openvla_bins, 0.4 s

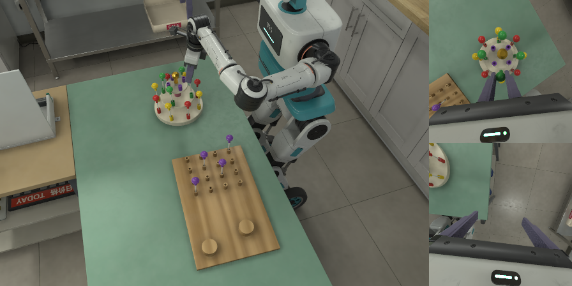R -130 -614 1642, 0 62 79, -29 -75 59, 128. L -97 -259 1399, -18 49 85, 17 -84 52, 26. Base. Camera 1148, 0 -62 -79

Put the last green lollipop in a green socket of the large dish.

128 128 128 128 128 128 255 127 129 135 128 128 128 39 128 128 128
